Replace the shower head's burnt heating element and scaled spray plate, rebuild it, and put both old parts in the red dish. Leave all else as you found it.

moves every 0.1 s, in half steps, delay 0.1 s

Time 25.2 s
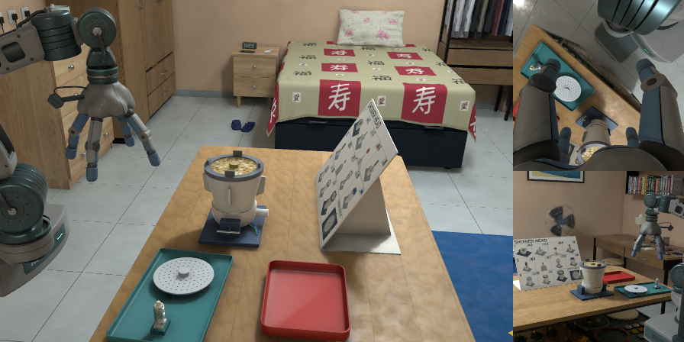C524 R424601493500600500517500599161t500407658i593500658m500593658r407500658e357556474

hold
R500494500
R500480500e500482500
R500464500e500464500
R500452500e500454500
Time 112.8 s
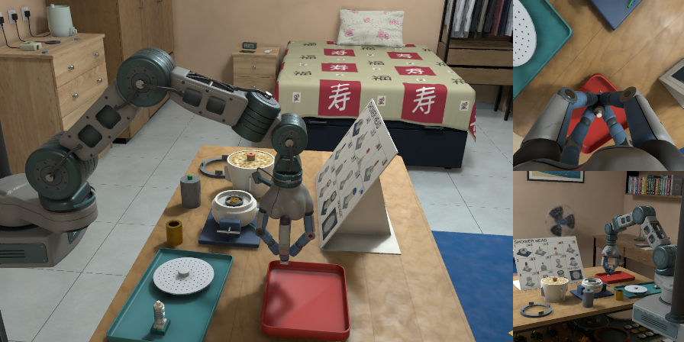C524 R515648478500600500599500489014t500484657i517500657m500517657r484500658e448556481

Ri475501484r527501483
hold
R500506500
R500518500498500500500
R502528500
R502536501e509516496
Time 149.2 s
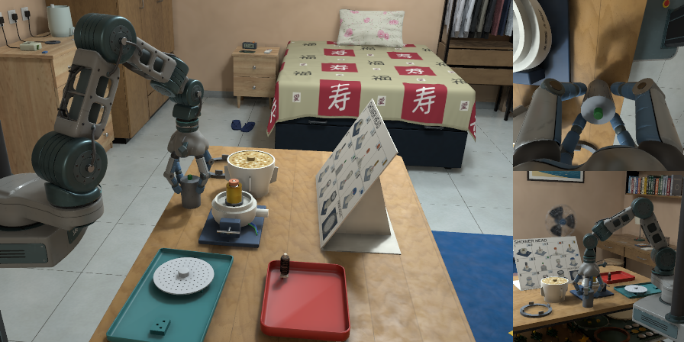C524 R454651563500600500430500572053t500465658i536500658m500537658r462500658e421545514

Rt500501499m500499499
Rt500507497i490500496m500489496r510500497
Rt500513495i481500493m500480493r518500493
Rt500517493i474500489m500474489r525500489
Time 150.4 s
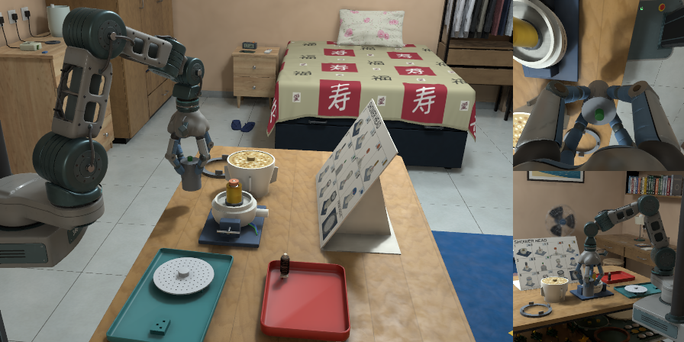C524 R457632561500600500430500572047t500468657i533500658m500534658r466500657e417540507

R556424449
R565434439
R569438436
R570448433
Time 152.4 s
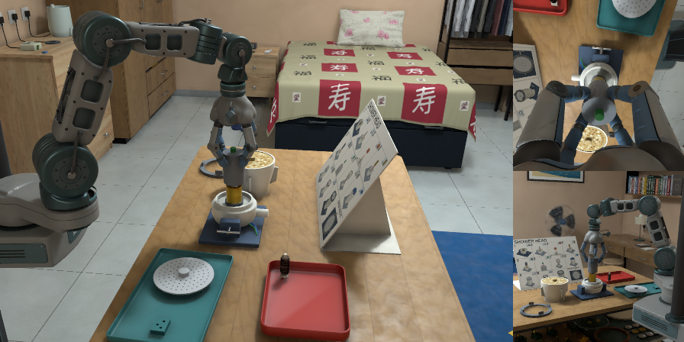C524 R486619534500600500431500572047t500468657i533500658m500534657r466500657e424542498

R501534498500500502500
R501542498
R500540498
R500530500
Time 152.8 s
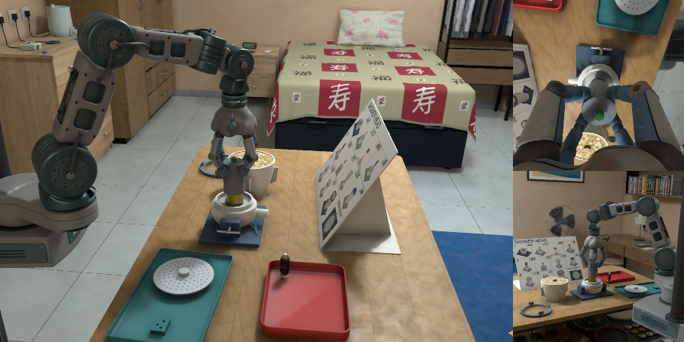C524 R486627533499600500431499572047t500468657i533500658m500534657r466500657e426543498

R500520500
R500512500
hold
hold
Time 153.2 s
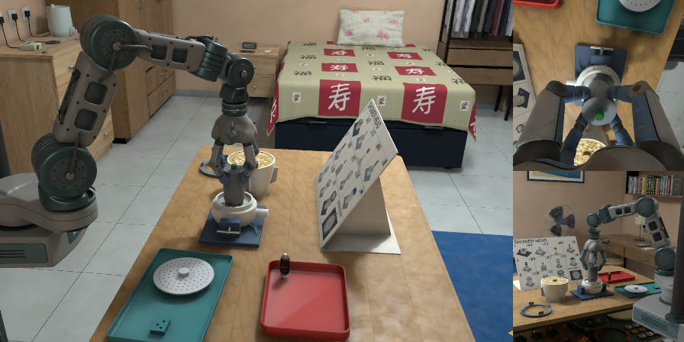C524 R486630533499600501431499572047t500468657i533500658m500534657r466500657e427543499

hold
R500502500t500515495i476501489
R500504500
R500508500
R500508502
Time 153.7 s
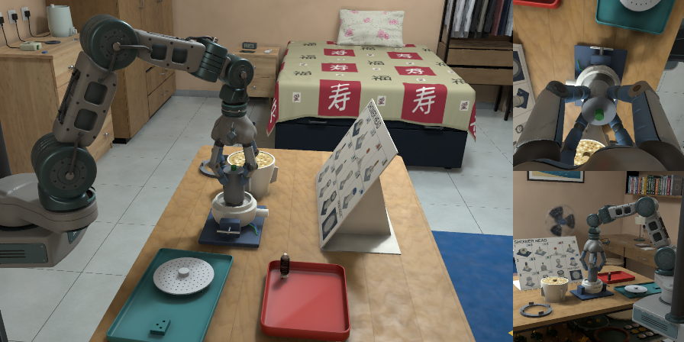C524 R486631533499600500431499572047t500468657i532500658m500534657r466500657e427544499

R500508500
R500506500
R500504500
hold
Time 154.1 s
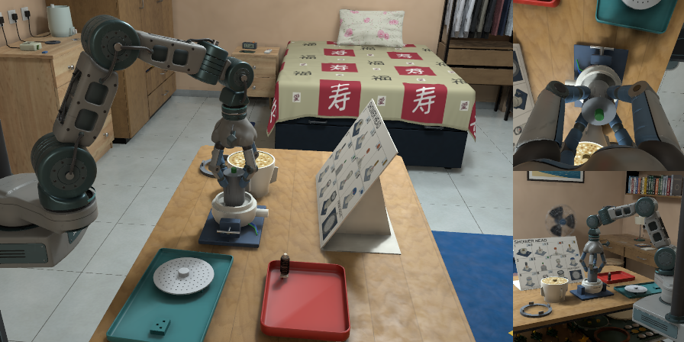C524 R486632534499600501431499572047t500468657i532500658m500534657r466500657e427544499

hold
R500502500500524500500
R500502500500550500500
R500502500500576500500e499502496
R498502500502596501500
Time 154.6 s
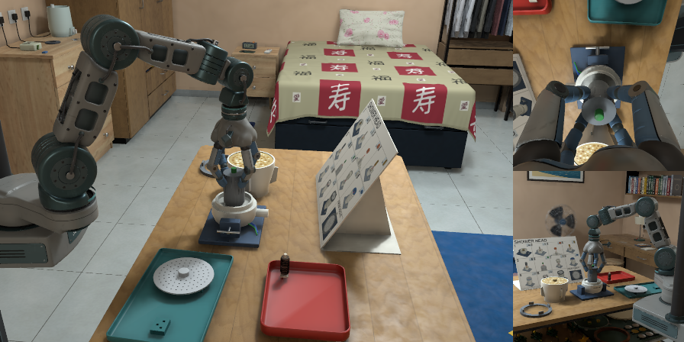C524 R486632534500600501450499586047t500468657i533500658m500534657r466500657e427544499

R498502500502606500500
R500502500500608500500
R500502500500608502500
R500502500500608502500
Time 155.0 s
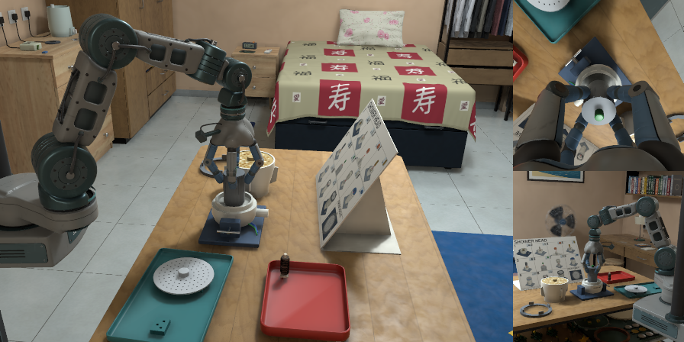C524 R486632534501600501524499597047t500468657i532500658m500534657r466500657e427543499

R500502500500606500500
R500502500500606500500
R500502502502608500500
R500502502502608500500
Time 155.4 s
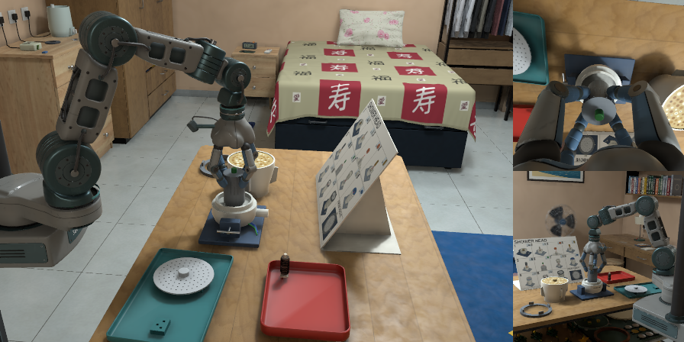C524 R486633534501600501585499552047t500468657i533500658m500534657r466500657e426542501

R500502502500606500500
R500502502500606500500e501502504
R502502500500608500500
R502502500502608500500
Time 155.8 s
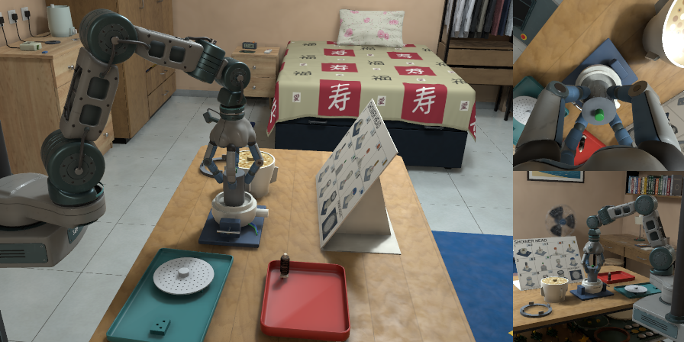C524 R486633534501600500597499476047t500468657i532500657m500534657r466500657e426542502

R502502500500608500500
R502502500500606500500
R502502500500606500500
R502502500500606500500
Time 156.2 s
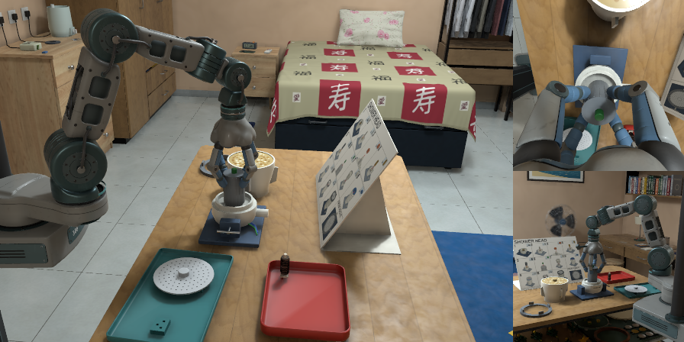C524 R486633534500600499552499415047t500468657i532500657m500534657r466500657e426541504

R502502500500608500500
R502502500500604498500
R500502500500582498500
R500502500500558500500
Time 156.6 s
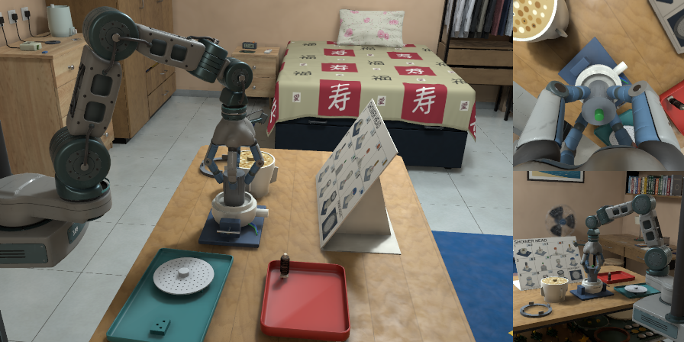C524 R486633534500600499479499402047t500468657i532500657m500534657r466500657e426540506

R500502500500530500500e503502497
hold
R500502500500500500500
Ri476501489m501475490r524501490
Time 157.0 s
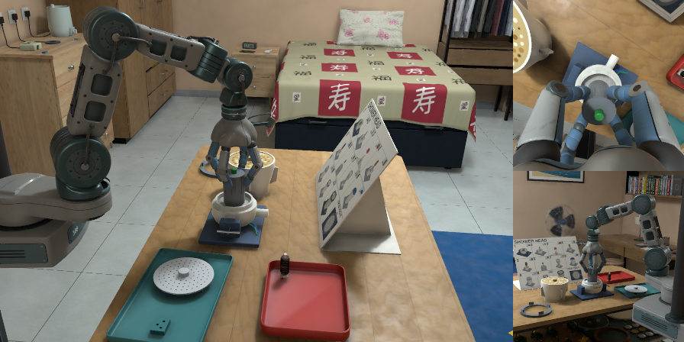C524 R486633534500600499460499408047t500468657i532500657m500534657r466500657e426541506

Ri476501489m501475490r524501490
R500500500500500500500i476501489m501475490r524501490
Ri476501489m501475490r524501490
Ri476501489m501475490r524501490
Ri476501489m501475490r524501490
Rt500509497i485501494m501485494r515501494
R500502500500498500500t500502499i497500499m500497499r503500499
R500502500500496500500t500498500i502500500m500502500r498500500
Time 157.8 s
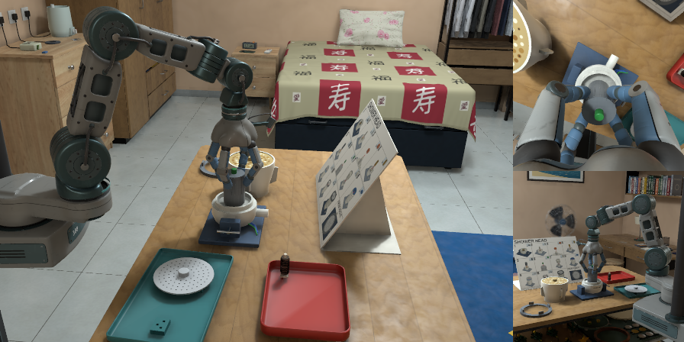C524 R486633534500600499460499408048t500468657i533500658m500535657r466500657e426541506

R500502498500492500500t500496500i504500500m500504500r496500500
R500502498498482500500t500492500i508500500m500507500r493500500
R500500500500462500500t500490500i509500500m500508500r491500500
R500500502500440500500t500493500i506500500m500505500r495500500
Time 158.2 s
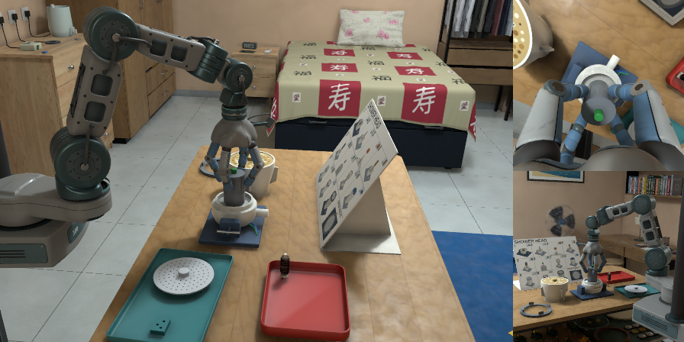C524 R486633534500600499470499405060t500461657i539500658m500540658r461500658e426541505

R500500500500416500500t500498500m500502500
R500500500500400500500
R500500498500394500500
R498500499500394500500
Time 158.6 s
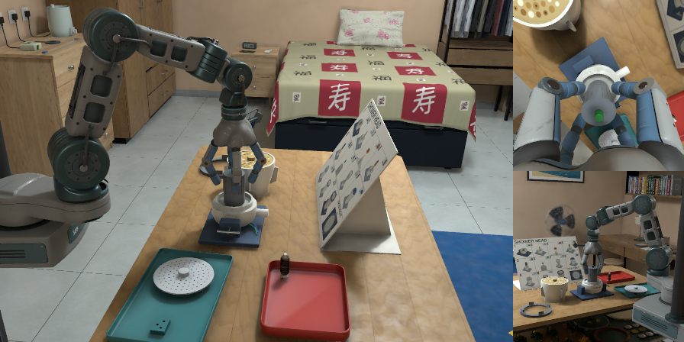C524 R486633534500600499532499405068t500457657i543500658m500543658r457500658e426541504

R498500500500394500500
R500500500500394500500
R500500500500394500500
R500500498500394502500
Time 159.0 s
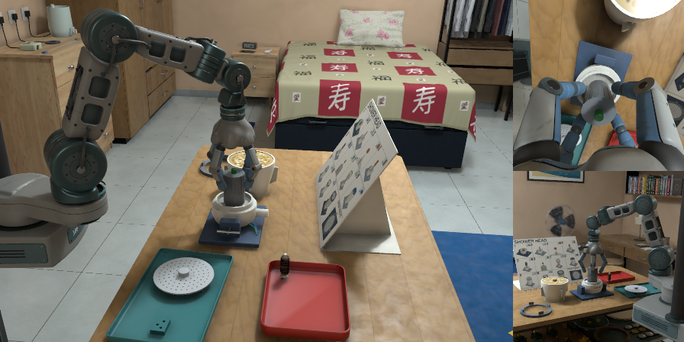C524 R486633534501600499589499455067t500457657i543500658m500543658r457500658e426541502

R500500500500394502500
R500500500500396500500
R500500500500396500500
R500500498500394500500
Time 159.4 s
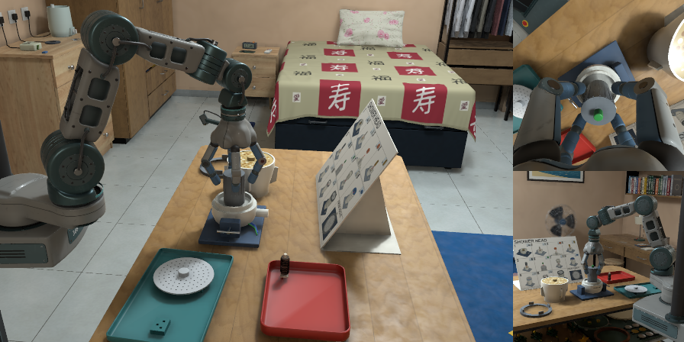C524 R486633534501600500595499531067t500457657i543500658m500543658r457500658e426542501

R502500500500394500500e503508489
R502498500500394500500
R500500498500394500500
R500500500500394500500
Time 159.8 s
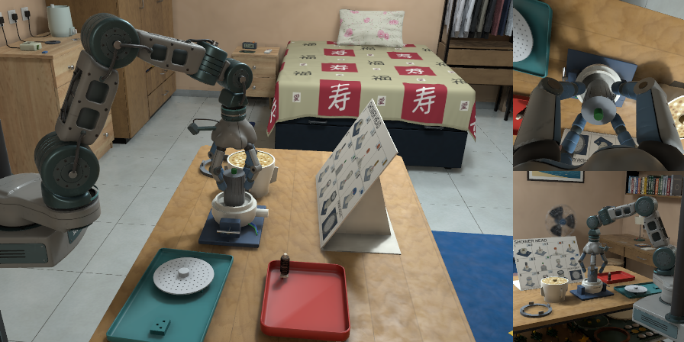C524 R486633533500600501546499589067t500457657i543500658m500543658r457500658e427543499

R500500502500394498500
R500500500500394498500
R498500500498394500500
R500500500498404500500
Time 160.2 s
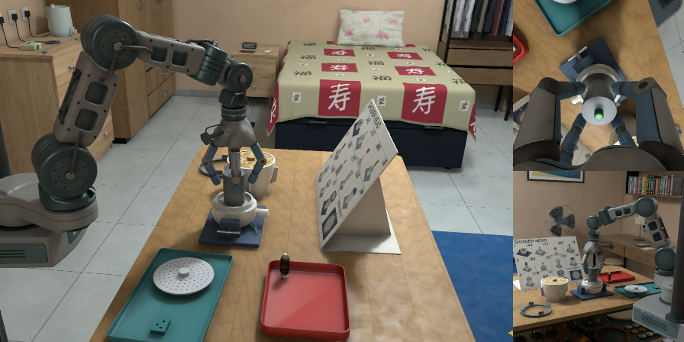C524 R486633534500600501470499596067t500457657i543500658m500543658r457500658e427544499

R500500500500426498500
R500500500500450498500
R500500500500476500500
hold
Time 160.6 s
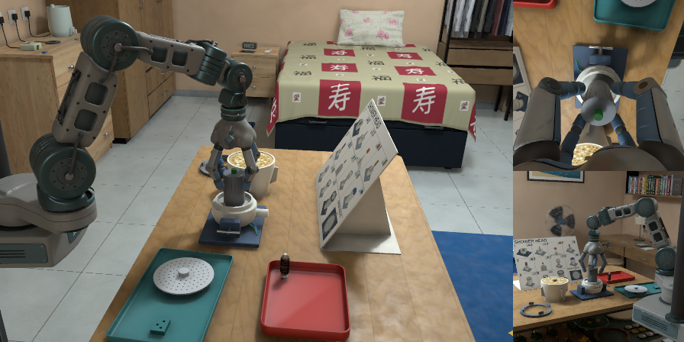C524 R486633534500600500429500570067t500457657i543500658m500543658r457500658e427544499

hold
hold
Rt500509500i490500500m500490500r510500500
Rt500512500i487500500m500488500r512500500
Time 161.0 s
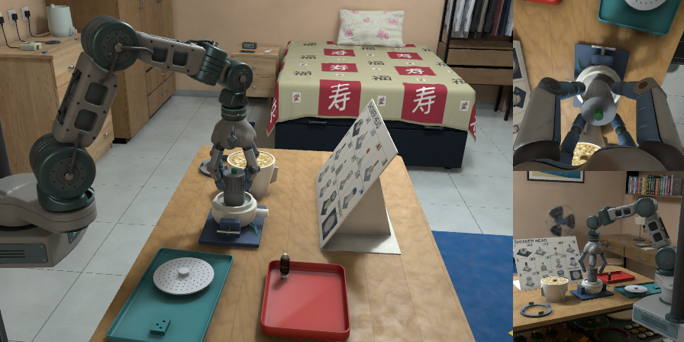C524 R486633534500600500429500570064t500459657i541500658m500542658r459500658e427544499

Rt500511500i488500500m500488500r512500500
Rt500504499i493500498m500493498r507500498
Rt500508496i487500494m500486494r513500494
Rt500513494i478500490m500478490r522500490
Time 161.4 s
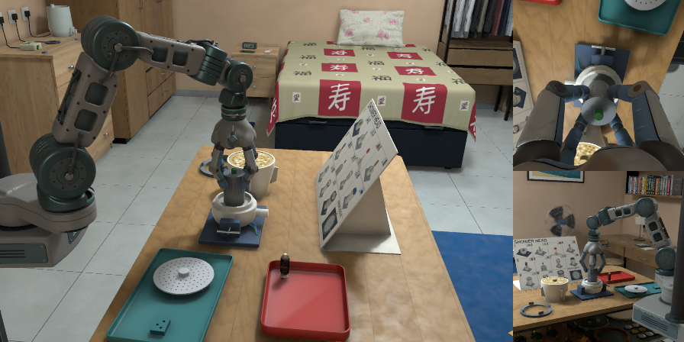C524 R486633534500600500429500570049t500467657i534500658m500534658r466500658e427544499

R500498500500510500500t500514494i477500490m500477490r523500490
R500498500500530500500r522500491
R500498500500556500500
R500498500500582500500
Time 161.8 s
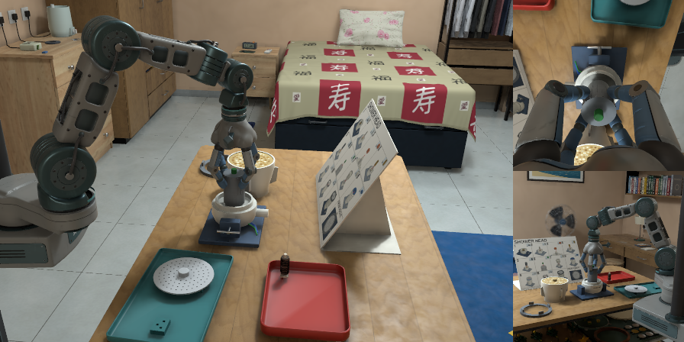C524 R486633534500600500445500584047t500467657i533500657m500534657r467500657e427544499

R500498500500598500500
R500498500500606500500
R500498500500606500500e500500498
R500498500500606500500
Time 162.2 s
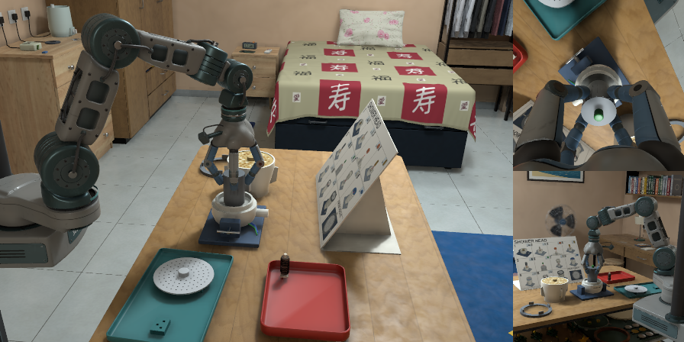C524 R486633534500600500517500599047t500467657i533500657m500533657r467500657e427543500

R500498500500606500500
R500498500500608500500
R500498500500606500500
R500498500500606500500
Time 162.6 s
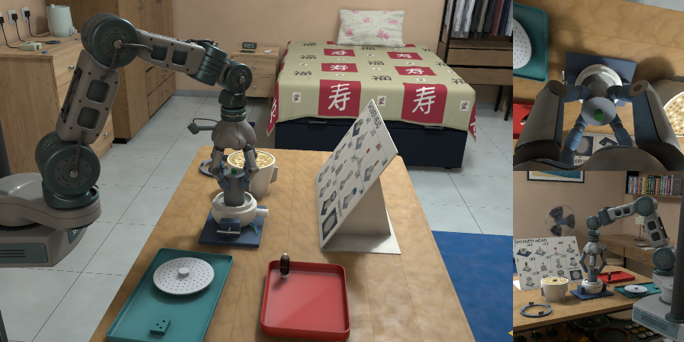C524 R486634534500600500581500558047t500467657i533500657m500533657r467500657e427543501

R500498500500606500500
R500498498500606500500
R501498498500606500500
R500498498500608500500
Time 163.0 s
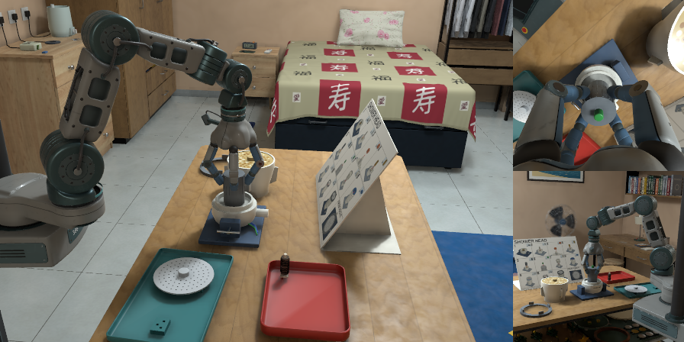C524 R486634534500600500599500485047t500467657i533500657m500533657r467500657e427542502

R500498498500608500500e498500500
R500498498500606500500
R500498498502606500500
R500498500502606500500
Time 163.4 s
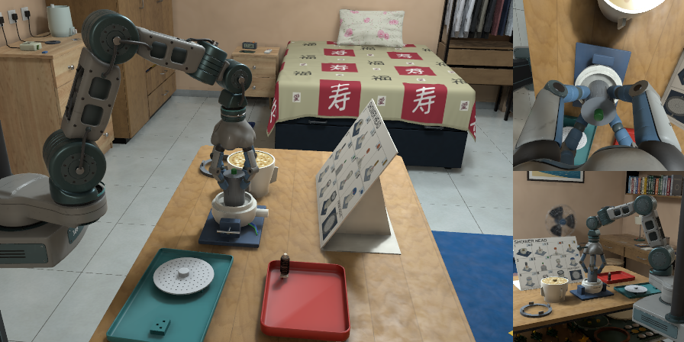C524 R486634534500600500559500419047t500467657i533500657m500533657r467500657e426541503

R500498498500606500500
R500498498500606500500
R500498498500598500500
R500498498500576500500
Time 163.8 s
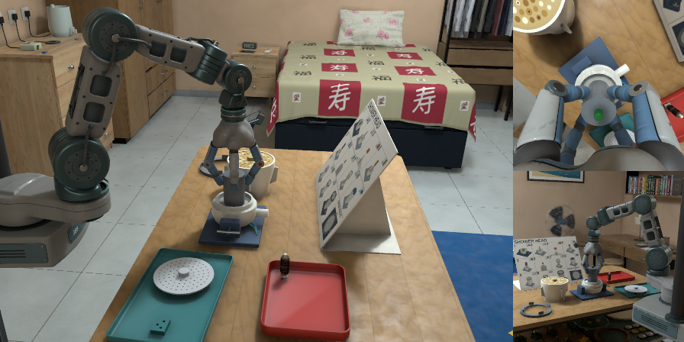C524 R486634534500600500488500401047t500467657i533500657m500533657r467500657e426540505

R500498498500550500500
R500498498500524500500
hold
hold
